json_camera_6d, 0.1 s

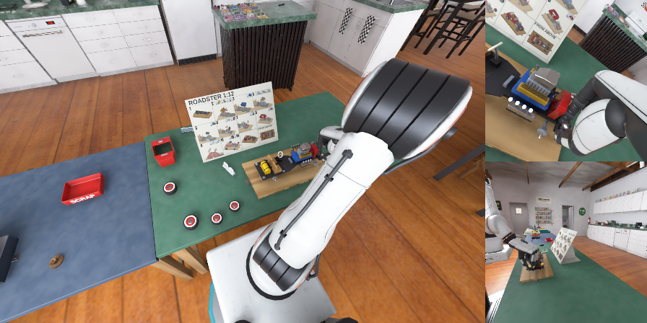R 364 -31 853, 0 61 79, -31 -75 58, 1, tips 21 50 177, 23 79 179, 9 64 89, -15 60 80, -31 59 72. Base. Camera 733, 0 -61 -79
{"arm": {"position": [0.364, -0.031, 0.853], "rotation": [-0.950, 0.246, -0.190, -0.311, -0.749, 0.585], "gripper": 0.001, "thumb": [0.021, 0.050, 0.177], "index": [0.023, 0.079, 0.179], "middle": [0.009, 0.064, 0.089], "ring": [-0.015, 0.060, 0.080], "little": [-0.031, 0.059, 0.072]}, "base": [0.000, 0.000, 0.000]}

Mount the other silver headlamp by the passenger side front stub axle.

{"arm": {"position": [0.364, -0.031, 0.853], "rotation": [-0.951, 0.246, -0.189, -0.311, -0.750, 0.584], "gripper": 0.000, "thumb": [0.021, 0.049, 0.177], "index": [0.023, 0.080, 0.179], "middle": [0.009, 0.063, 0.089], "ring": [-0.015, 0.061, 0.079], "little": [-0.030, 0.059, 0.073]}, "base": [0.000, 0.000, 0.000]}
